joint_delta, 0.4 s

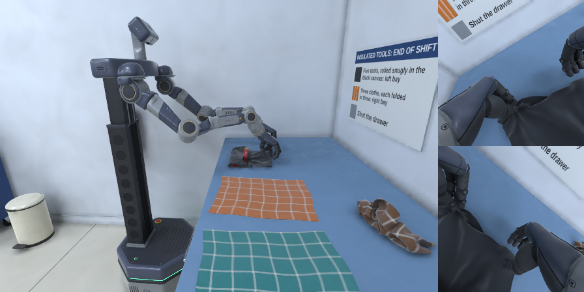R joints 4 56 -42 46 23 -60 26, 695 -74 867, -4 7 -100, 100 4 -3, 33, tips 15 24 124, 21 72 125, 4 72 125, -13 72 122, -27 74 109. L joints 9 53 -41 47 28 -49 22, 718 92 869, 8 -21 -98, -100 3 -9, 0, tips 14 -39 126, 21 -50 126, 4 -49 126, -13 -47 122, -27 -49 109. Torso joints 602. Base. Camera 587 -1226 1282, -12 95 -30, 99 12 -4

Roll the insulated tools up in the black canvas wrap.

R495472493493473550519499t500499500i500499500m500499500r500499500l500500500 L501503519473556503462501t502480493i499511496m500506497r500500500l500500500 B500500500
